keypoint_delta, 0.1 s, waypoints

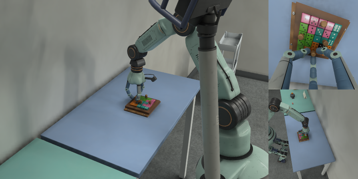R 11 762 1283, -2 100 -2, -68 -3 -74, 21, tips 0 -19 147, 16 9 146, -16 9 146. Base. Camera 1608, 0 49 87, 100 0 0

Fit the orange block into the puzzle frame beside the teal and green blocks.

R500470499505500505498500499t500498500i502501500m498501500 B500501500
